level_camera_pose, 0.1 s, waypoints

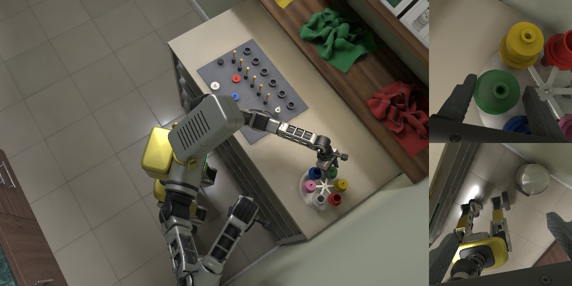R 98 1193 137, 0 100 0, -24 0 -97, 110. L 569 1563 399, 45 82 -36, -63 0 -78, 58. Base. Camera 1666, 1 95 32, 100 -1 0
R524798284500600500476500403110 L642891350545582464437500422058 B500500500

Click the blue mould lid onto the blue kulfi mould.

L642889350545582464437500422058
